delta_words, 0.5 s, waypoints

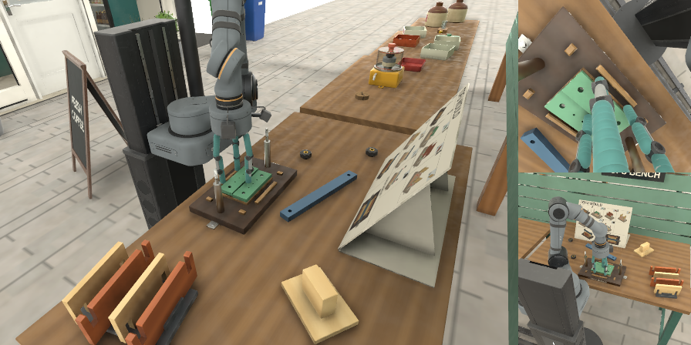R -82 495 724, 0 100 -1, -85 0 53, 64. Base. Camera 546, -2 56 83, 100 4 0

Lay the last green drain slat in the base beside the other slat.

R left 3 up 28 near 5 tipaway 0 open 6 B500501500
